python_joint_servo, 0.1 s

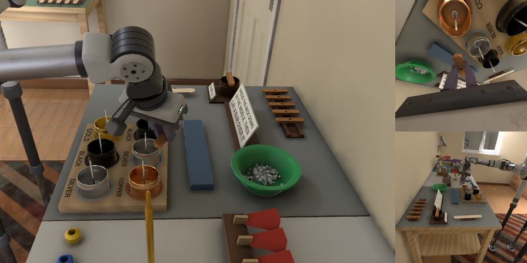R joints 98 83 -86 103 -75 82 -59, 627 -288 117, 20 37 -91, -89 46 0, 17. Torso joints 652. Base. Camera 647 -869 529, 6 82 -57, 100 -5 5
arm.servo_j([1.718, 1.450, -1.506, 1.789, -1.304, 1.431, -1.036])
arm.gripper.move(0.017)
torso.move(0.652)
base.move(0.000, 0.000, 0.000)

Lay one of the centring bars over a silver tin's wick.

arm.servo_j([1.810, 1.446, -1.502, 1.777, -1.255, 1.547, -1.289])
arm.gripper.move(0.000)
